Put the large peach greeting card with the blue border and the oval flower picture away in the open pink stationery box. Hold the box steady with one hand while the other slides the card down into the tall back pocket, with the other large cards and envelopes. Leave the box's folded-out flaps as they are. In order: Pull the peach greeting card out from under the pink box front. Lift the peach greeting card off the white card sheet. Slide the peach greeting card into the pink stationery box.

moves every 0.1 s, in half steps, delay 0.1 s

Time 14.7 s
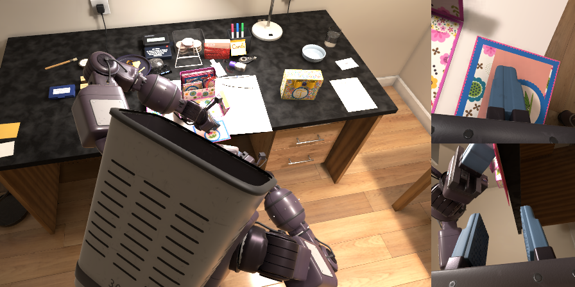C553 R522775440426500567500600500040e601789337 L511772473557578526541500409000e411691464

R497500502500500500497 L499470506
R487500513 L496444512499500498500
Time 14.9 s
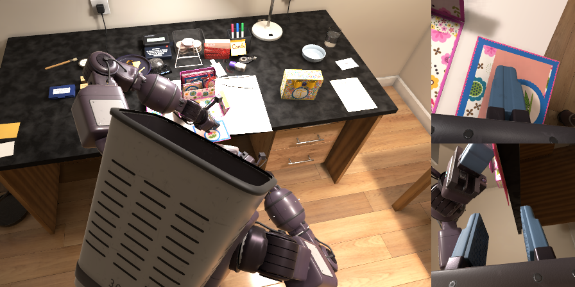C553 R522776440426500567500600500040e601789337 L511771474557578526541500409000e410691464

R476500529 L492424514496500498510
R462500548500500500495 L485414517492498495507
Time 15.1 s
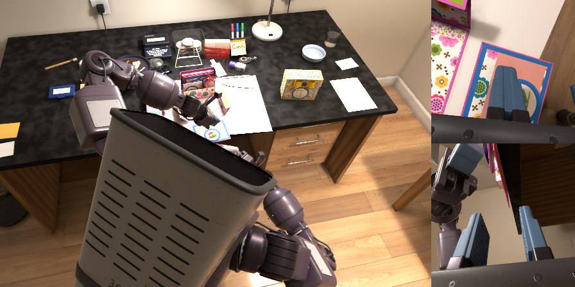C553 R520775441426500567500600500037e600790338 L510764475558578525541499409000e408689463

R452500559498500501493 L479414516487498491510
R450502555 L472418515482498486500
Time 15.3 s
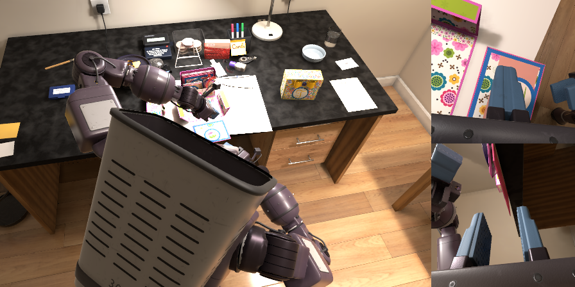C553 R516775447426500567500600500030e597791343 L509755476559577523542495409000e403688460

R455502545500500500500 L467420516478496481515
R470500531 L465426515476496480500
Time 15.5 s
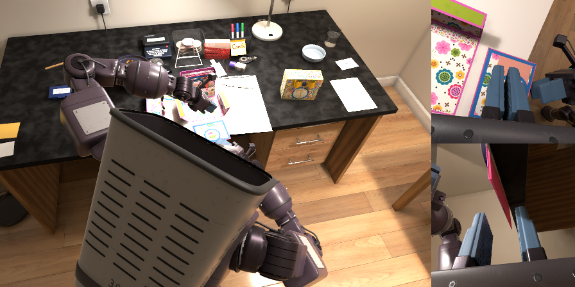C553 R511776452426500567499600499030e591792349 L506747478563575518542486410006e396688457

R481498519500500500470 L464432513474496481508
L465434512474498481500
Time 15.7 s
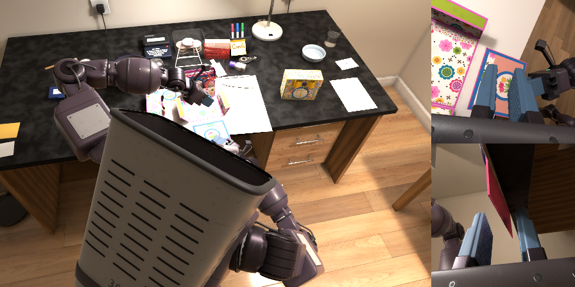C553 R508775455426500567499600500023e588792353 L502739480568572513542475413022e389691453

R497500502 L466436510476498480506
R500500500 L464434511476496480500
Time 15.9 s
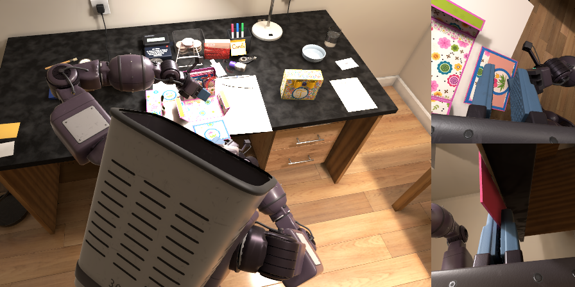C553 R508775456426500567499600499002e587792354 L498732481573568507541465416027e384693450

L464436511474496481506
L465434512474496481500
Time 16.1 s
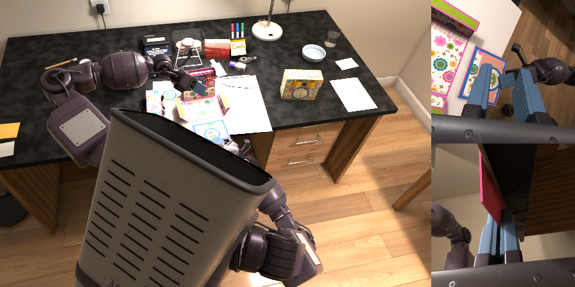C553 R507775456426500567499600499001e587792354 L494726482578563503540455420033e380696447

L465434512475498483506
L464436513477498482500e481512481
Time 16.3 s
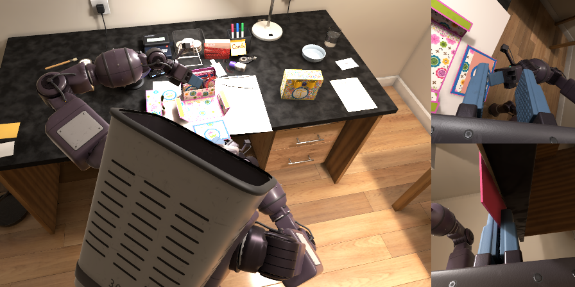C553 R508775456426500567499600499001e587792354 L491719483582557498537445425039e377698445

R500498500e505498504 L465438512477498482503
R498486501 L472452508482496486500
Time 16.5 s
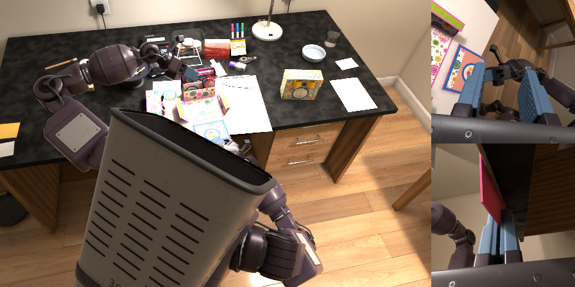C553 R508776456426500567499600499001e587793354 L487712484585552494534436430043e375700443

R499470503503500501500 L483466506486498490500
R494446506511498503500 L492484503
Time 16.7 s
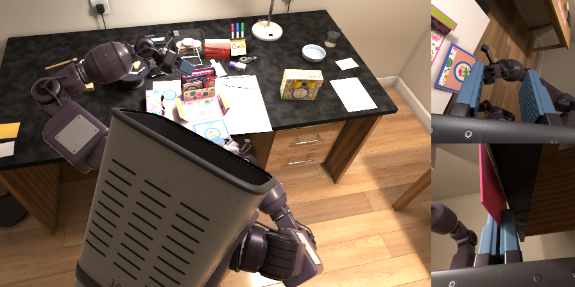C553 R507774456426500567499600500001e587792354 L484707485588547492531431435043e373701441

R492430510519496507500
R486426511525494510500 L500500500
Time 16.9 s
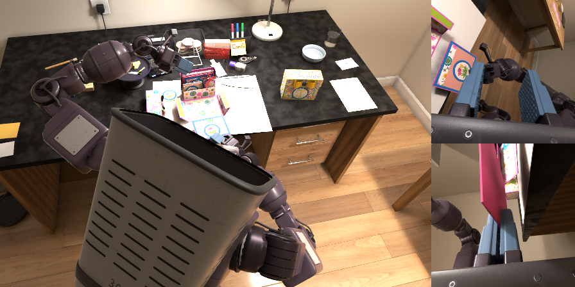C553 R507767457425496566498600504001e587792356 L484706485589546491530429437043e373701441

R485432514529494512500e485492528
R486438516533494515500
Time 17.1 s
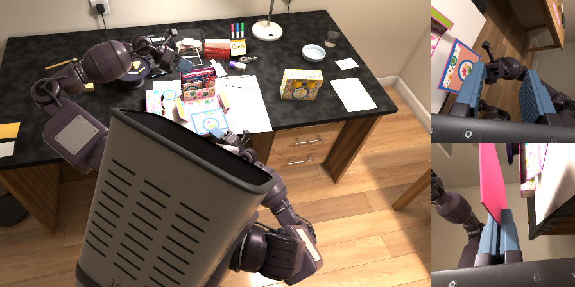C553 R505760458424487564494599514001e587790359 L484706485589546491530429436043e373701441

R485440514536494515500
R485442514537494514500
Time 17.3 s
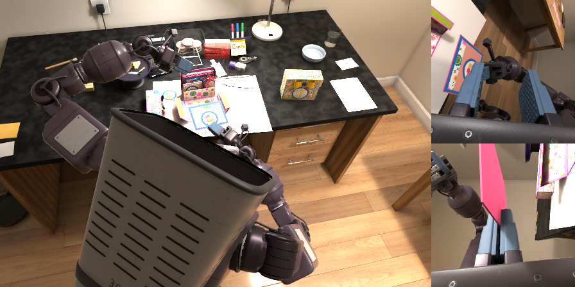C553 R504754460424476560489596525001e583791361 L484706485588546491530429436043e373701441

R485442514536494513500
R485442514535494514500
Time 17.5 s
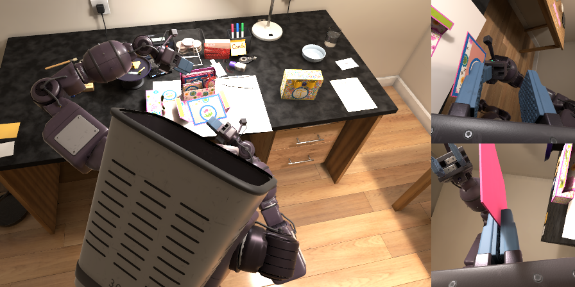C553 R503748462424464554484592537001e572795362 L484706485588546491530429436043e373701441

R485442514536494515500
R487444513533494515500
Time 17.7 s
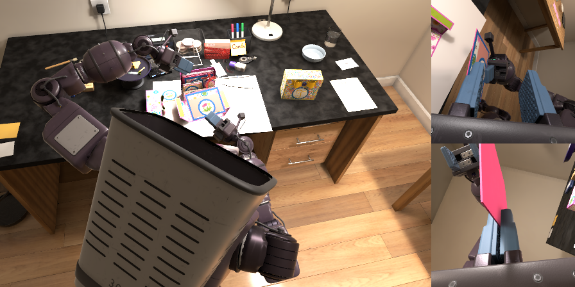C553 R501742463425455548478586547001e562796365 L484706485588546491530429436043e373701441

R488448510532496513500
R491460508525496510500
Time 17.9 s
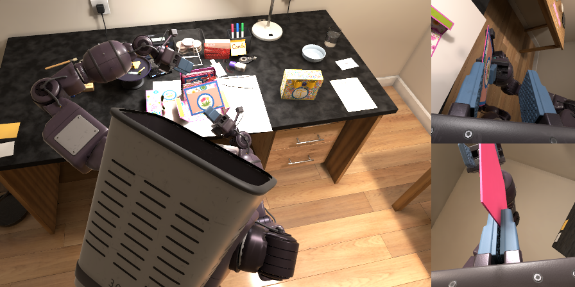C553 R500736464426446540473578556001e553795368 L484706486588546491530429436043e373701441

R492474505516498507500
R498488504507500503500
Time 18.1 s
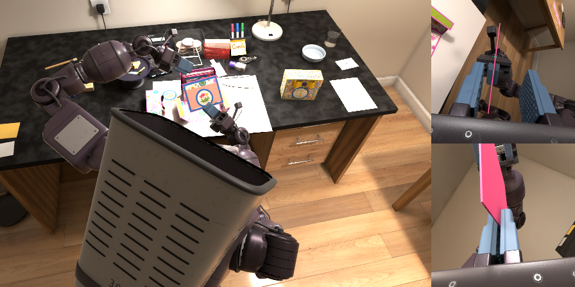C553 R499732465428440534470572562001e548793371 L484706485588546491530429436043e373701441

R498496501
hold
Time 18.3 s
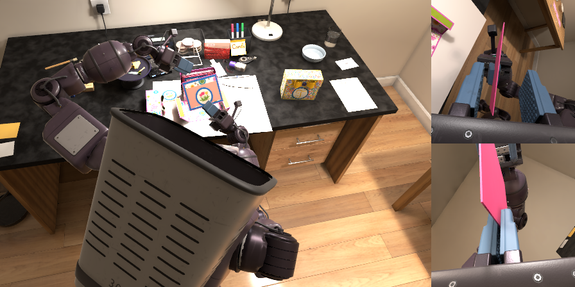C553 R499731466428439534470571564001e547792372 L484706485588546491530429436043e373701441

hold
L508506497500500500496
L517514494500500500489
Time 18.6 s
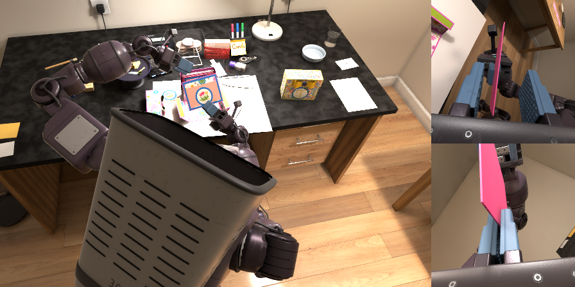C553 R498731466428439534470571564001e546792372 L484706485588546491530429436043e373701441

L530526491
L537534488499500503494
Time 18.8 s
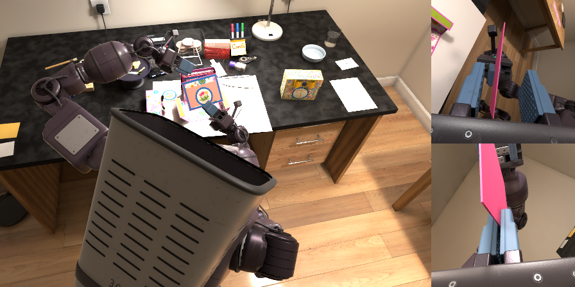C553 R498731465428439534470571564001e546792372 L485707485588546491530429436034e373701442

L534530490
L524522492
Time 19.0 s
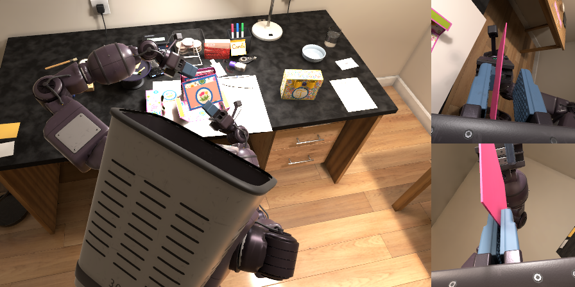C553 R498731466428439534470571564001e546792372 L489711484588546491531429436028e375699443

L511510495
hold
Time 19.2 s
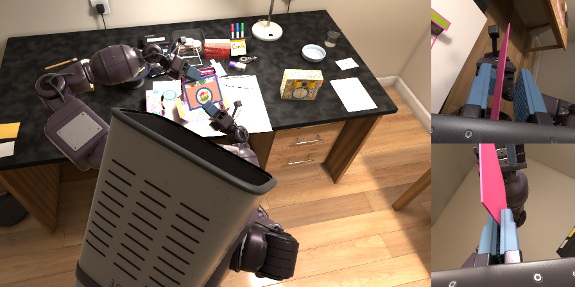C553 R498731466428439534470571564001e546792372 L492713483588547491531429437028e376698444

hold
L498500501500500500472
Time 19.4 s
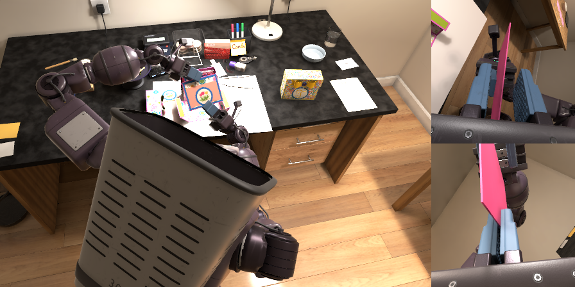C553 R498731465428439534470571564001e546792372 L492714483588547491531429437028e376698444

hold
L500500500
hold
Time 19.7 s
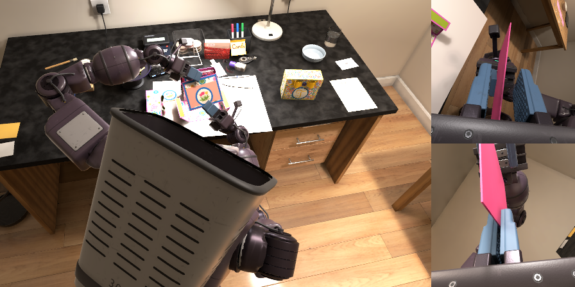C553 R498731465428439534470571564001e547792372 L492714483588547491531429437026e376698444

hold
hold
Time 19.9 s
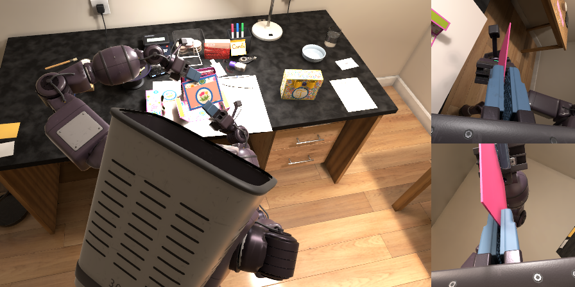C553 R498731466428439534470571563001e547792372 L492714483588547491531429437002e376698444

hold
hold
R500500500500500500527
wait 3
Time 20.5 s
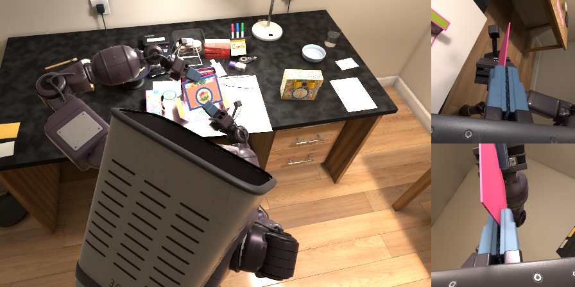C553 R498731466428439534470571563001e547792372 L492714483588547491531429437001e376698444

hold
hold
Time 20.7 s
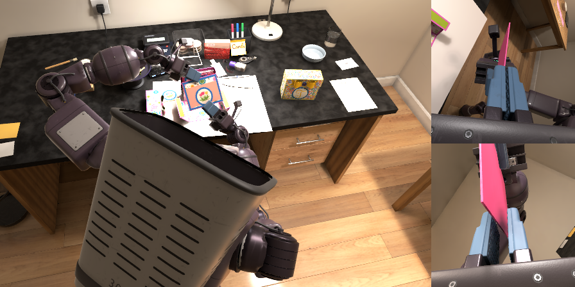C553 R498731466428439534470571563021e547792372 L492714483588547491531429437001e376698444

hold
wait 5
R500502500501500497500 L499494506
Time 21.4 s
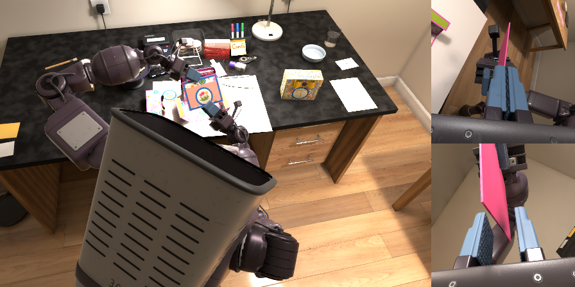C553 R498731466428439534470571563028e547792372 L492714483588547491531429437001e376698444

R503508501503504493500 L496486517503500501500
R507514507508510483500 L494478532509502504500
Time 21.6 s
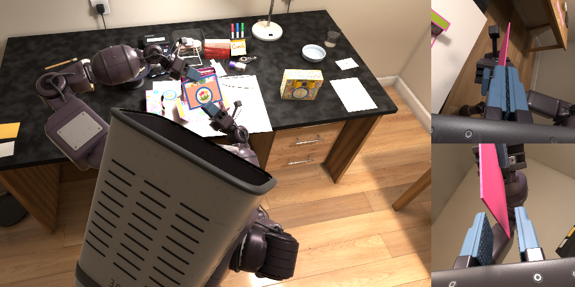C553 R499732466428440534471571564028e547792372 L492713483588547491531429436001e376698445

R507518519512516471500 L492474548519504507500
R507516533515522460500 L496478557531508511500
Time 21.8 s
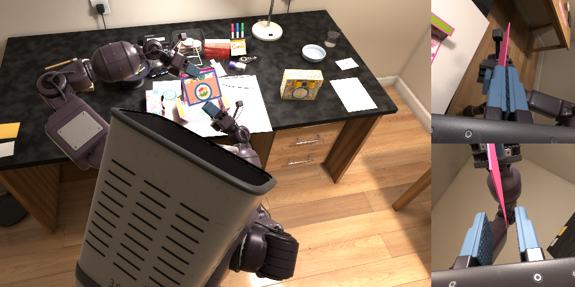C553 R499733466425444535479571567028e549792372 L491710487587549492532433433001e377698445

R503512543518528453500 L501488558542510514500
R503510550520530449500 L506498555547510515500
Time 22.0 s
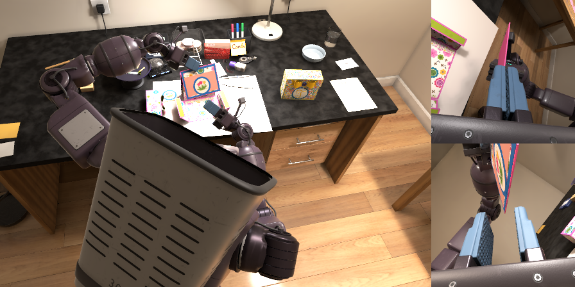C553 R500735470420454539495569572028e553790375 L491708493585553496532443425001e380696447

R501512554521530447500 L508506554548510517500
R500514557519530448500 L507508557548510517500
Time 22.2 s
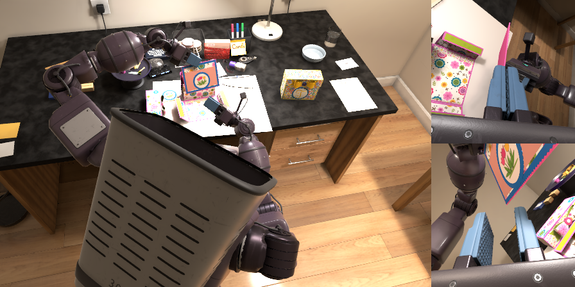C553 R500736476417465544515562577028e559787378 L491708499581558502532459415001e382694449

R497516559519530448500 L508510561547510515500
R493520561519530448472e529454538 L503512569542508514500
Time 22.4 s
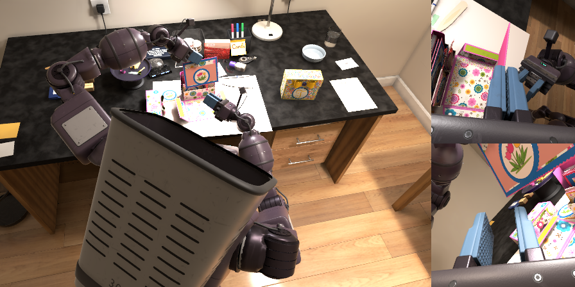C553 R500738481417478551534552578028e564782382 L492709505578562509530476408001e385691451

R491524565519530448500 L496518576534508512500
R488530567520530449500 L493518571524506508500
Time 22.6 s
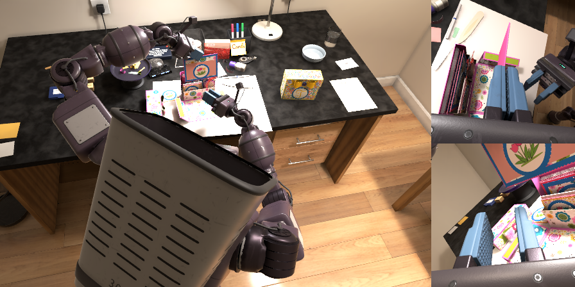C553 R499740488420489558551538577028e568777387 L493711512575564516528491404001e388690452

R484532569520530449500 L492516555512502504500
R482536568519530448500 L494508532506500501500
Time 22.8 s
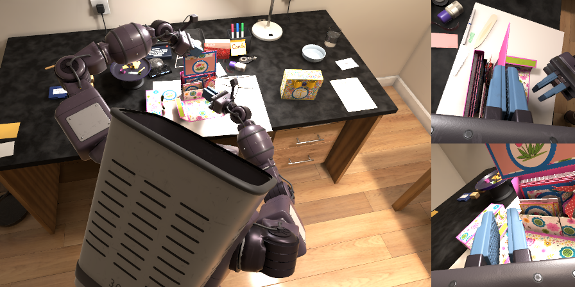C553 R498743495425498566564522573006e569772391 L492713519574565519526499403001e391688454

R478536570519532448500 L497504514
R478538570518530451500
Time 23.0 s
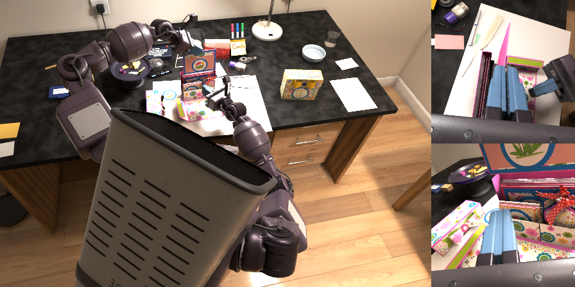C553 R496747502433507574574503567000e567768394 L491713522574565520526500403001e393687455

R476538567517528452500
R481532557515524460500
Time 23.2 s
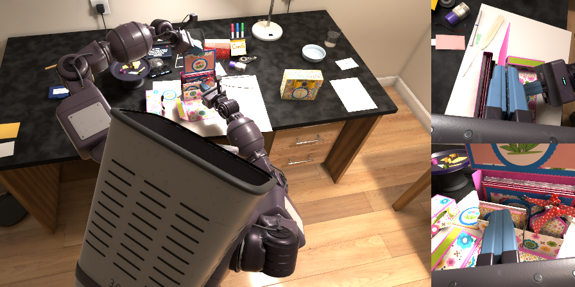C553 R494750510442512581580485559000e562765398 L491714522574565520526500403001e393687455

R486522537511518472500
R492512521505510485500
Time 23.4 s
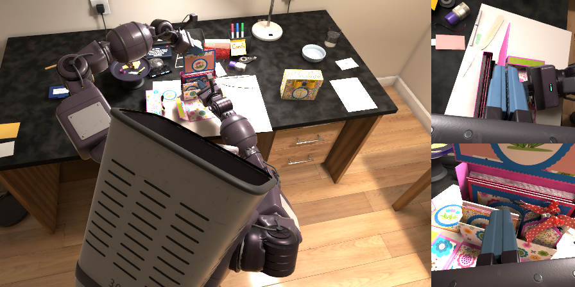C553 R492753515451515586581471551000e555763400 L491714522574564520526500404001e393687455

R495508508500506493500
R498504501
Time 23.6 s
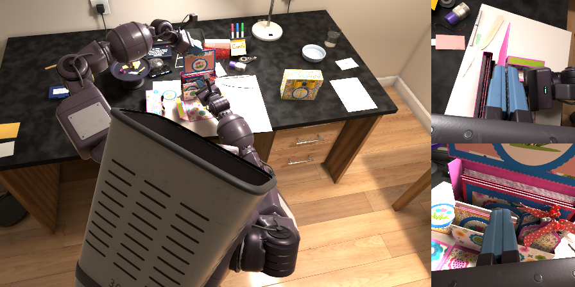C553 R492754517454516587581467549000e551762401 L491714522574564520526500404001e393687455

R500502500500500500500
L500500500
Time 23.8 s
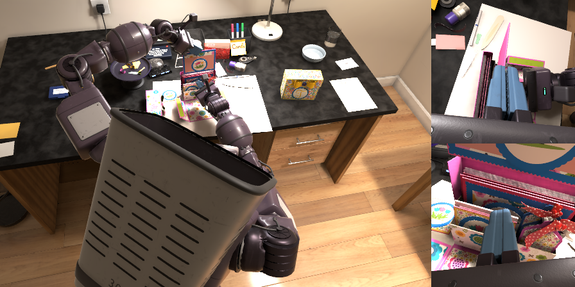C553 R491754517455516588581466548000e550763401 L491714522574564520526500404001e393687455

R500500500
hold
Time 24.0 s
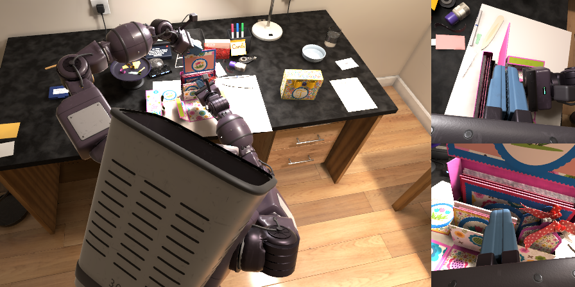C553 R491754517454516588581466548000e550762401 L491714522574564520526500404001e393687455

R499502503
R499506510
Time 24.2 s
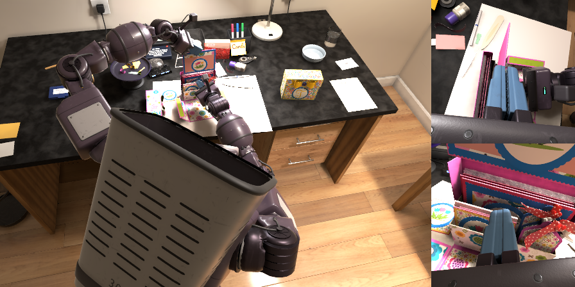C553 R491754517454516588581467548000e550763401 L491714522574564520526500404001e393687455

R499508513500498500500
R499510510
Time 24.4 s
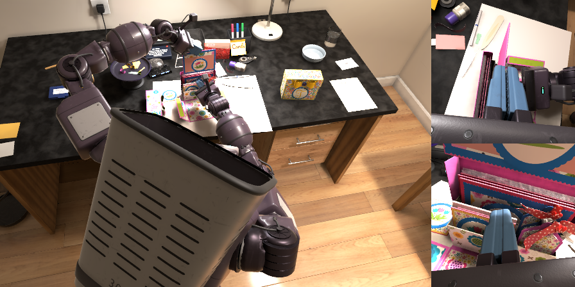C553 R491755518454516587581467548000e550762401 L491714522574564520526500404001e393687455

R500508504
R498506501
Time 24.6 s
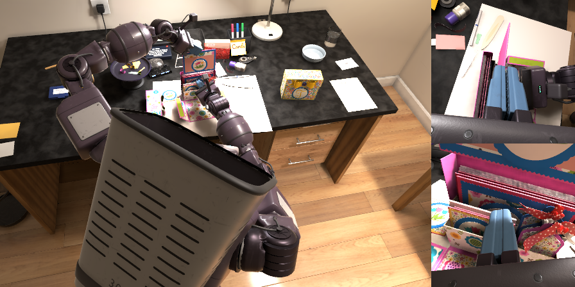C553 R491756519454516587580467549000e550760402 L491714522574564520526500404001e393687455

R500504500
R500504500
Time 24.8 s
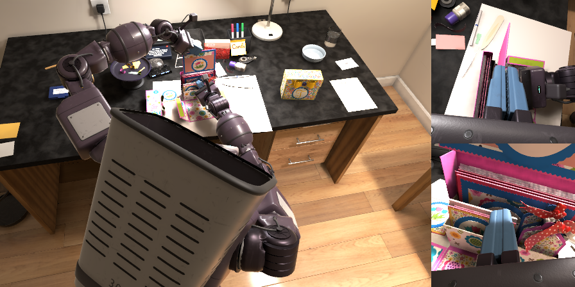C553 R491756519454516587580467549000e550760402 L491714522574564520526500404001e393687455

R500504500
R500504500
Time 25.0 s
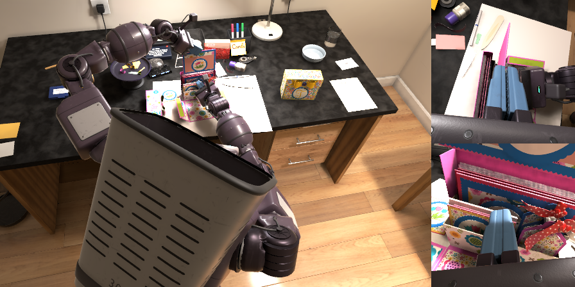C553 R491757519454516587581467549000e550760402 L491714522574564520526500404001e393687455

R500504500
R500504500
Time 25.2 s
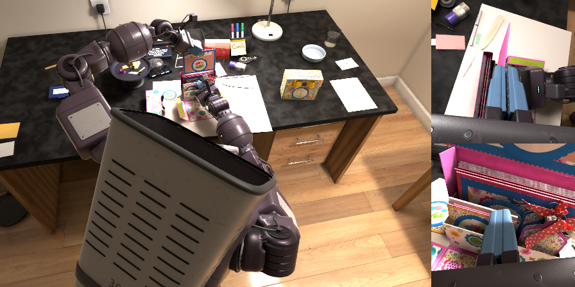C553 R491757519454516587581467549000e550761402 L491714522574564520526500404001e393687455

R500504500
R500504500
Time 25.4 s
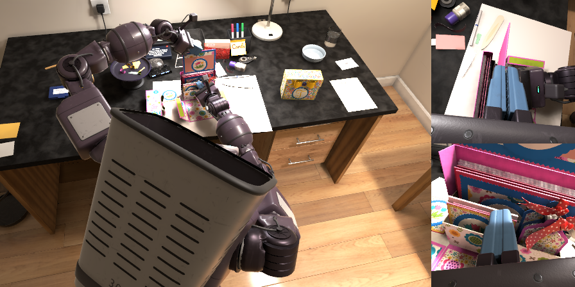C553 R491758519454516587581467549000e550761402 L491714522574564520526500404001e393687455

R500504500
hold
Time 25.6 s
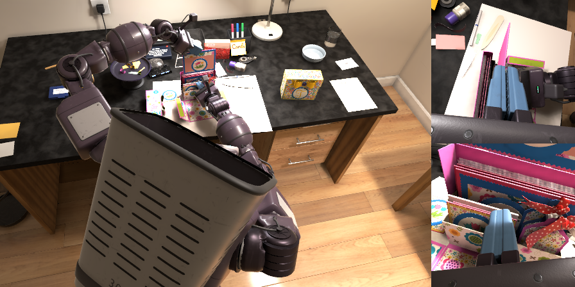C553 R491758519454516587581467549000e550761402 L491714522574564520526500404001e393687455

hold
L499504506497500499500
R500502500 L496506512
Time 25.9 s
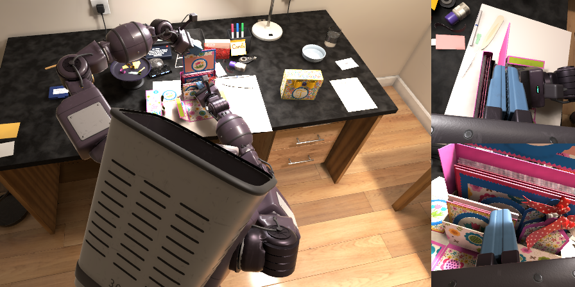C553 R491758519454516587581467549000e550761402 L491713522574564520526500404001e393687455

L495514518496498500500
L493520519494498499500
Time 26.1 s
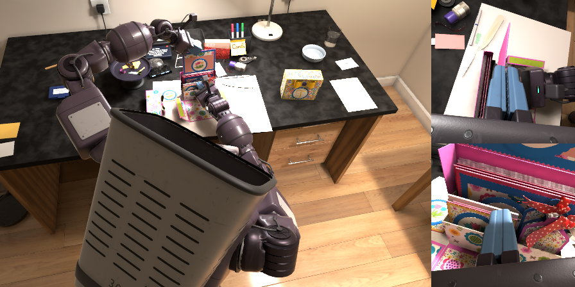C553 R491758519454516587581467549000e550761402 L491714523574565519526499403001e393687455

L494526513
R500504500 L495530508497500499500
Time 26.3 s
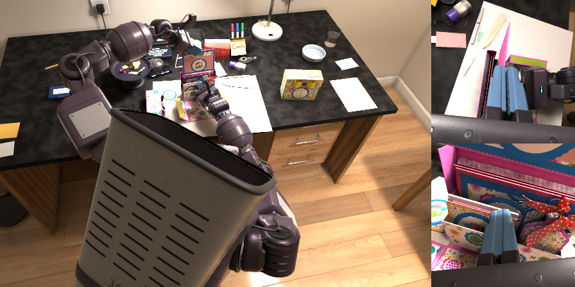C553 R491758519454516587581467549000e550761402 L490716525574565519527497404001e394687455

R500502500 L499532503
L502534499
